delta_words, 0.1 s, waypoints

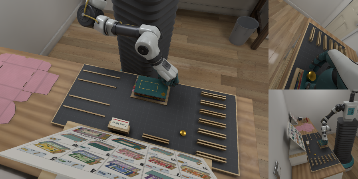R 133 648 452, -1 100 0, 89 1 -45, 33, tips 15 23 124, 23 71 126, 7 71 126, -10 40 66, -22 39 59. Base. Camera 725, -2 85 53, 100 3 0

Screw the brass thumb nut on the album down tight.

R up 1 near 1 ccw 33 tipright 1 open 1t500500500i500500500r500500500l501500500 B500500501
